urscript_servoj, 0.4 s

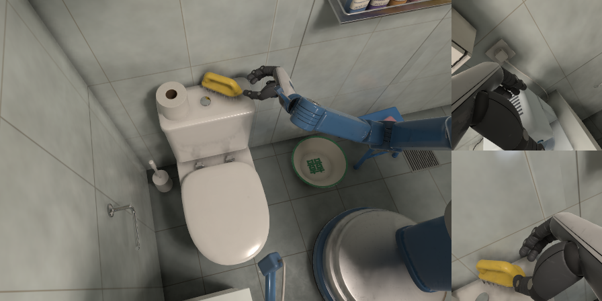R joints -5 23 23 127 -28 -94 116, 535 -713 905, 67 -45 -59, -56 -83 0, 41, tips 22 36 176, 34 98 178, 9 98 178, -14 57 94, -30 55 85. L joints 99 17 -68 81 61 -97 57, 833 -10 1251, 0 0 -100, -100 0 0, 136, tips 22 15 175, 30 -149 177, 6 -149 178, -18 -150 173, -40 -147 146. Torso joints 328. Camera 772 -91 1849, -9 -39 -92, -97 23 0
servoj([-0.0858, 0.3942, 0.4030, 2.2113, -0.4971, -1.6433, 2.0250]) # right
rq_move(179) # right
set_thumb([0.022, 0.036, 0.176]) # right
set_index([0.034, 0.098, 0.178]) # right
set_middle([0.009, 0.098, 0.178]) # right
set_ring([-0.014, 0.057, 0.094]) # right
set_little([-0.030, 0.055, 0.085]) # right
servoj([1.7334, 0.2952, -1.1935, 1.4158, 1.0733, -1.6995, 0.9988]) # left
rq_move(0) # left
set_thumb([0.022, 0.015, 0.175]) # left
set_index([0.030, -0.149, 0.177]) # left
set_middle([0.006, -0.149, 0.178]) # left
set_ring([-0.018, -0.150, 0.173]) # left
set_little([-0.040, -0.147, 0.146]) # left
set_torso([0.328])

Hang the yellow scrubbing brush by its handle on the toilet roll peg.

servoj([-0.0874, 0.4001, 0.4143, 2.1927, -0.4946, -1.6271, 2.0310]) # right
set_little([-0.030, 0.055, 0.084]) # right
servoj([1.7336, 0.2947, -1.1935, 1.4146, 1.0738, -1.6998, 0.9980]) # left
